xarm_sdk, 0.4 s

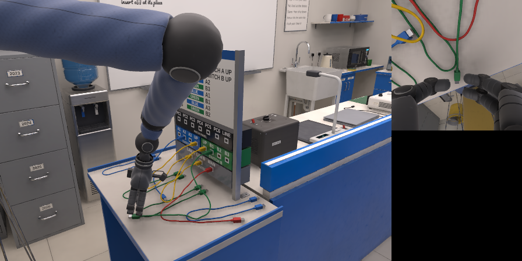R 531 -194 849, -15 17 -97, -59 -80 -5, 24, tips 0 -24 159, 15 22 160, -15 23 160. Base. Camera 182 -1051 1464, 55 76 -34, 80 -59 -2
arm.set_servo_cartesian([531.0, -194.4, 848.9, -177.1, 13.0, -35.7])
arm.set_gripper_position(135)
arm.move_thumb(0.0, -24.0, 158.6)
arm.move_index(15.2, 22.5, 160.2)
arm.move_middle(-15.2, 22.9, 159.9)
base.move(0.0, 0.0, 0.0)

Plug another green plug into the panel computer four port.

arm.set_servo_cartesian([530.5, -194.1, 815.7, -176.9, 12.8, -34.0])
arm.move_thumb(0.0, -24.2, 158.8)
arm.move_index(15.2, 23.0, 160.4)
arm.move_middle(-15.2, 23.3, 160.1)
